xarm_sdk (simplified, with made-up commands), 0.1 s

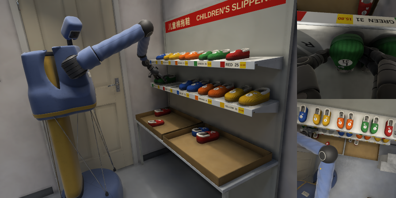R 863 198 422, 66 8 -75, -12 99 0, 80, tips 0 -54 176, 15 48 178, -15 48 178. Base. Camera 171 -1548 729, 27 93 -26, 95 -31 -9
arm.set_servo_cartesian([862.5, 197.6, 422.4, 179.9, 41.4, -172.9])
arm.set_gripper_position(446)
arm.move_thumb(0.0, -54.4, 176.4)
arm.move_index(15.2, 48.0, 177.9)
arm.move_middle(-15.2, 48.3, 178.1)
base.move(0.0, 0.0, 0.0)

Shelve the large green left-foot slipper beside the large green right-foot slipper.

arm.set_servo_cartesian([874.0, 197.6, 414.2, 179.6, 41.9, -172.9])
arm.set_gripper_position(364)
arm.move_thumb(0.0, -35.4, 174.4)
arm.move_index(15.2, 32.1, 176.0)
arm.move_middle(-15.2, 32.4, 176.0)
base.move(0.1, 0.0, 0.0)
